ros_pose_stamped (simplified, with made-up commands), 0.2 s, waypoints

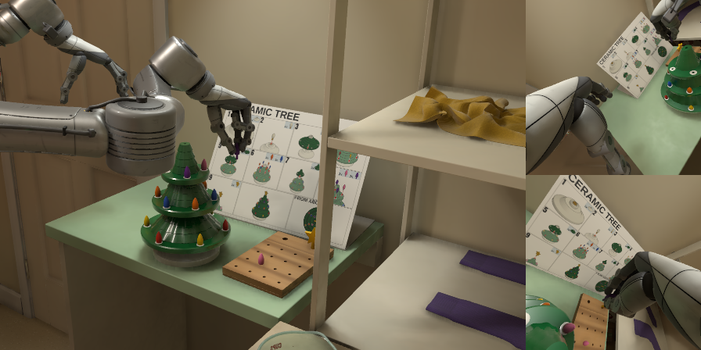R 744 -188 244, 11 -24 -96, 99 13 8, 4, tips 17 39 134, 25 59 136, 7 60 135, -11 46 61. L 539 94 316, 0 -1 -100, -100 2 0, 104, tips 8 17 129, 25 -119 131, 7 -120 132, -12 -121 128. Base. Camera 86 -1229 655, 54 76 -36, 82 -57 2
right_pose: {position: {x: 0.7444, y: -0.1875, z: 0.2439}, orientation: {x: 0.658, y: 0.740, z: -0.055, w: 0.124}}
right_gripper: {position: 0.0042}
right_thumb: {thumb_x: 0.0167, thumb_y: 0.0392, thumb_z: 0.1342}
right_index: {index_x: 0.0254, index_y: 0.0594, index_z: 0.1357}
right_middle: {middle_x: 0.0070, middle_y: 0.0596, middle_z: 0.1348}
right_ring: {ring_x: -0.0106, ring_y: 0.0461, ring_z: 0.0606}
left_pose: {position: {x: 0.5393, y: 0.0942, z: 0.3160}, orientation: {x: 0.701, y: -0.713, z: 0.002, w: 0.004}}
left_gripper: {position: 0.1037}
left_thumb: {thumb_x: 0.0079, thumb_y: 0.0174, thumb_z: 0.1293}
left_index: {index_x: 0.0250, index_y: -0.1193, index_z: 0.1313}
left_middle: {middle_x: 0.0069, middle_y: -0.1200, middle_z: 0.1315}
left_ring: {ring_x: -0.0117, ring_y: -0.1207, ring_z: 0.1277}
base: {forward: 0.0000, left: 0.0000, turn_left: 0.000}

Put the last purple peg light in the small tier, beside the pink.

right_pose: {position: {x: 0.7120, y: -0.1543, z: 0.2630}, orientation: {x: 0.683, y: 0.717, z: -0.062, w: 0.121}}
right_gripper: {position: 0.0000}
right_thumb: {thumb_x: 0.0167, thumb_y: 0.0474, thumb_z: 0.1320}
right_index: {index_x: 0.0241, index_y: 0.0542, index_z: 0.1339}
right_middle: {middle_x: 0.0064, middle_y: 0.0565, middle_z: 0.1334}
right_ring: {ring_x: -0.0106, ring_y: 0.0463, ring_z: 0.0609}
left_pose: {position: {x: 0.5392, y: 0.0941, z: 0.3161}, orientation: {x: 0.701, y: -0.714, z: 0.002, w: 0.004}}
left_thumb: {thumb_x: 0.0084, thumb_y: 0.0174, thumb_z: 0.1294}
left_ring: {ring_x: -0.0112, ring_y: -0.1205, ring_z: 0.1275}
base: {forward: 0.0000, left: 0.0001, turn_left: 0.000}
